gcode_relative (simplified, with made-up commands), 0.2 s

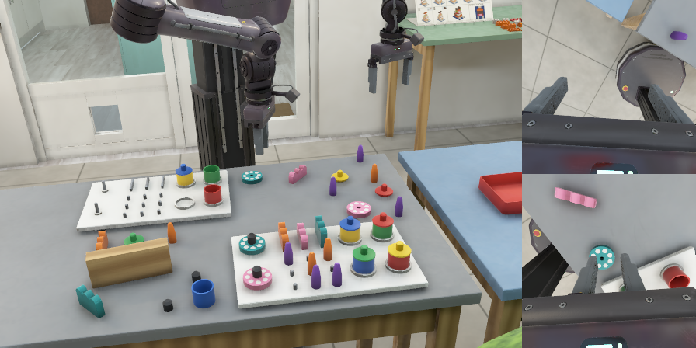R 310 -83 109, 0 -1 -100, 70 -72 1, 31. L 282 350 173, 1 0 -100, 0 -100 0, 110. Base. Camera 1392 -647 686, -78 40 -47, 48 87 -5

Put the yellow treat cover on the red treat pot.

T1 G91 G1 X22.7 Y43.6 Z0.1 A-0.1 B0.1 C0.0 S33.6
T2 G91 G1 X-0.1 Y0.4 Z-0.1
